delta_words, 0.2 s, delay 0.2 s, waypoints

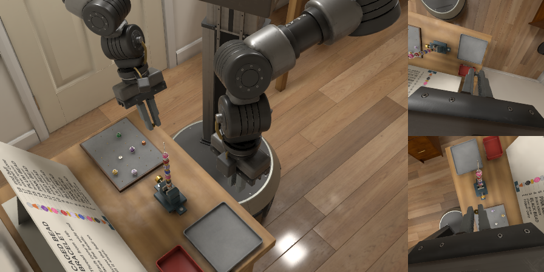R -126 830 712, 25 91 -32, -79 0 -61, 11. L 63 768 499, -1 100 0, 67 0 -74, 11. Base. Camera 1045, 0 78 63, 100 0 0

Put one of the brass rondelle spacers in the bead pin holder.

R left 16 down 91 away 42 tipaway 0 close 3 L down 1 tipaway 0 close 10 B501500500
